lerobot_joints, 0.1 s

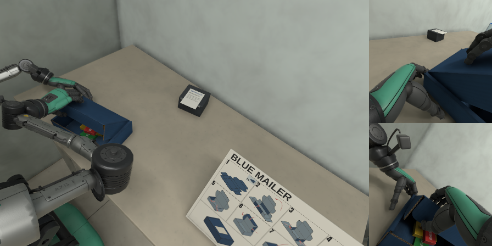R joints 79 10 -97 119 7 -92 91, 401 144 138, 40 13 -91, 87 27 42, 50, tips 16 15 125, 21 80 125, 4 80 125, -13 81 122, -28 83 109. L joints 3 42 2 106 85 -61 1, 457 221 54, -14 -66 -74, -97 24 -3, 96, tips 15 13 123, 21 -99 126, 4 -106 125, -13 -106 122, -28 -103 103. Torso joints 239. Base. Camera 209 -495 775, 54 35 -76, 66 -74 13
{"right_j1.pos": 78.9, "right_j2.pos": 9.7, "right_j3.pos": -96.8, "right_j4.pos": 118.7, "right_j5.pos": 7.4, "right_j6.pos": -92.2, "right_j7.pos": 91.0, "right_grip.pos": 52, "right_thumb_x.pos": 15.8, "right_thumb_y.pos": 15.1, "right_thumb_z.pos": 124.7, "right_index_x.pos": 21.0, "right_index_y.pos": 80.4, "right_index_z.pos": 125.5, "right_middle_x.pos": 4.0, "right_middle_y.pos": 80.4, "right_middle_z.pos": 125.5, "right_ring_x.pos": -12.6, "right_ring_y.pos": 81.1, "right_ring_z.pos": 121.9, "right_little_x.pos": -28.0, "right_little_y.pos": 83.1, "right_little_z.pos": 109.1, "left_j1.pos": 2.7, "left_j2.pos": 42.3, "left_j3.pos": 1.8, "left_j4.pos": 105.8, "left_j5.pos": 85.1, "left_j6.pos": -60.8, "left_j7.pos": 0.8, "left_grip.pos": 100, "left_thumb_x.pos": 14.7, "left_thumb_y.pos": 12.5, "left_thumb_z.pos": 122.9, "left_index_x.pos": 20.9, "left_index_y.pos": -99.0, "left_index_z.pos": 126.1, "left_middle_x.pos": 4.1, "left_middle_y.pos": -106.4, "left_middle_z.pos": 125.3, "left_ring_x.pos": -12.9, "left_ring_y.pos": -106.4, "left_ring_z.pos": 121.6, "left_little_x.pos": -28.0, "left_little_y.pos": -103.1, "left_little_z.pos": 102.9, "t1.pos": 239.1, "forward.pos": 0.0, "left.pos": 0.0, "turn_left.pos": 0.0}

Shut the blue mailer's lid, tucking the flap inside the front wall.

{"right_j1.pos": 77.6, "right_j2.pos": 9.4, "right_j3.pos": -102.5, "right_j4.pos": 118.6, "right_j5.pos": -0.5, "right_j6.pos": -92.6, "right_j7.pos": 95.4, "right_grip.pos": 50, "right_thumb_x.pos": 15.8, "right_thumb_y.pos": 17.1, "right_thumb_z.pos": 124.7, "right_index_x.pos": 21.1, "right_index_y.pos": 80.0, "right_index_z.pos": 125.5, "right_middle_x.pos": 4.0, "right_middle_y.pos": 80.2, "right_middle_z.pos": 125.8, "right_ring_x.pos": -12.6, "right_ring_y.pos": 81.5, "right_ring_z.pos": 121.8, "right_little_x.pos": -28.0, "right_little_y.pos": 82.9, "right_little_z.pos": 109.2, "left_j1.pos": 2.6, "left_j2.pos": 42.3, "left_j3.pos": 1.7, "left_j4.pos": 105.6, "left_j5.pos": 85.2, "left_j6.pos": -61.0, "left_j7.pos": 0.5, "left_grip.pos": 100, "left_thumb_x.pos": 14.8, "left_thumb_y.pos": 12.6, "left_thumb_z.pos": 123.1, "left_index_x.pos": 21.6, "left_index_y.pos": -91.4, "left_index_z.pos": 127.8, "left_middle_x.pos": 4.1, "left_middle_y.pos": -106.5, "left_middle_z.pos": 125.2, "left_ring_x.pos": -12.9, "left_ring_y.pos": -106.6, "left_ring_z.pos": 121.6, "left_little_x.pos": -28.2, "left_little_y.pos": -104.8, "left_little_z.pos": 102.6, "t1.pos": 239.7, "forward.pos": 0.1, "left.pos": 0.0, "turn_left.pos": 0.0}
